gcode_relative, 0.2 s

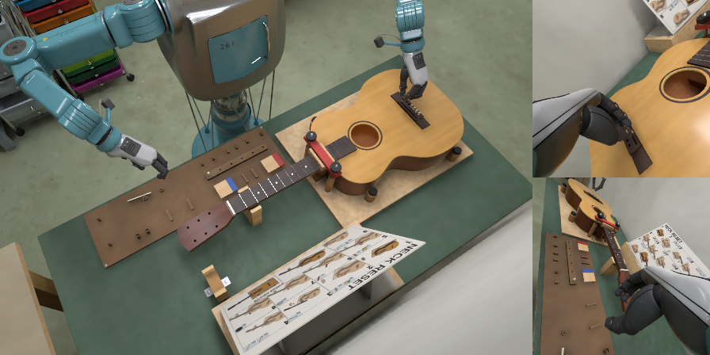R 366 -401 204, 0 0 -100, 77 64 0, 41, tips 15 19 125, 24 74 126, 6 74 125. L 507 355 176, 0 -1 -100, -100 5 0, 0, tips 15 -40 124, 24 -54 125, 6 -54 125. Base. Camera 919 -389 1089, -38 24 -89, 52 85 0

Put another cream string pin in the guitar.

T2 G91 G1 X5.0 Y19.9 Z-10.0 A0.1 B0.0 C2.0 S0.1
